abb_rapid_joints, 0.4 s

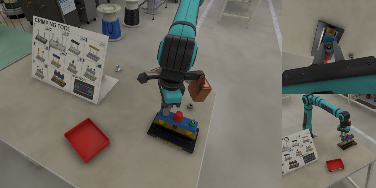R joints -12 9 87 0 84 -113, 740 138 124, 0 0 -100, -82 -57 0, 23. Base. Camera 1091 219 564, -61 -31 -73, -48 88 3
MoveAbsJ [-11.5,9.1,86.5,0.1,84.0,-113.1], vmax, fine, tool0;
g_MoveTo 23.0;
Set_base [0.0,0.0,0.0];

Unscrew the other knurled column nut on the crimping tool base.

MoveAbsJ [-11.5,9.1,86.5,0.1,84.1,-136.4], vmax, fine, tool0;
g_MoveTo 36.0;
Set_base [0.2,0.2,0.0];
